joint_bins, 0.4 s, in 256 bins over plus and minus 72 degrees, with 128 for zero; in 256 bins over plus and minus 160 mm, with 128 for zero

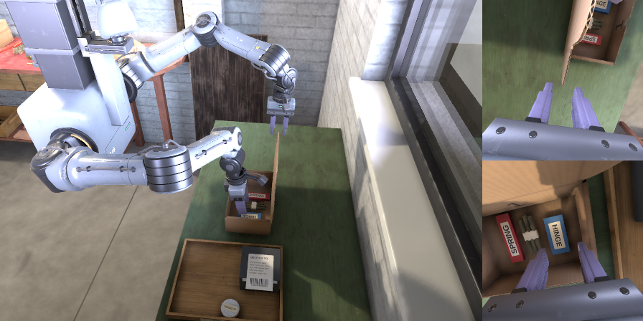R joints 108 15 -116 100 -65 4 -5, 502 -61 91, 16 0 -99, -2 -100 0, 49. L joints 119 21 -124 70 -73 40 -132, 602 186 235, -2 -14 -99, -100 -1 3, 33. Torso joints 558. Base. Camera 586 -842 1000, -9 74 -67, 99 11 0

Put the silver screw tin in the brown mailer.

134 151 127 139 118 128 156 158 128 128 128 128 128 128 128 89 128 128 128 128
